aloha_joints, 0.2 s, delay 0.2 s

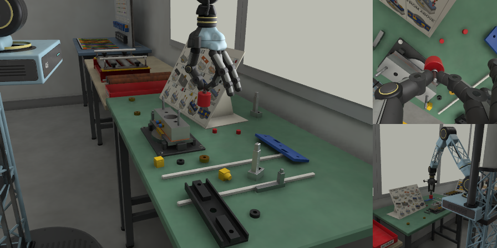R joints -7 31 -17 115 15 36 22, 640 -71 180, 0 0 -100, 75 -66 0, 2, tips 0 -14 175, 30 100 175, 0 11 177, -30 98 175. Torso joints 606. Base. Camera 371 -1009 423, 20 91 -36, 98 -21 1
[-0.117, 0.532, -0.293, 2.015, 0.256, 0.625, 0.381, 0.02, 0.000, -0.014, 0.175, 0.030, 0.100, 0.175, 0.000, 0.011, 0.177, -0.030, 0.098, 0.175, 0.606, 0.000, 0.000, 0.000]

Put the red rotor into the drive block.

[-0.097, 0.437, -0.290, 2.240, 0.255, 0.500, 0.334, 0.00, 0.000, -0.005, 0.171, 0.030, 0.099, 0.175, 0.000, -0.004, 0.170, -0.030, 0.099, 0.175, 0.606, 0.000, 0.000, 0.000]
